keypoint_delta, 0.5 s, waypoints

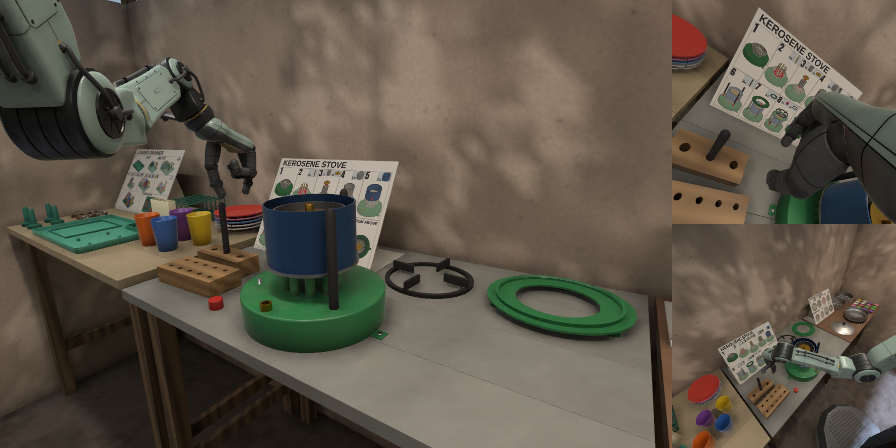R -245 133 882, 0 100 -2, 75 1 67, 25, tips 19 26 148, 20 87 150, 8 53 89, -14 48 80. Base. Camera 357, -1 25 97, 100 3 0

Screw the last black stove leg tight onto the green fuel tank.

R449519566500500495494500513t500501500i500500500m500500500r500500500 B500500500
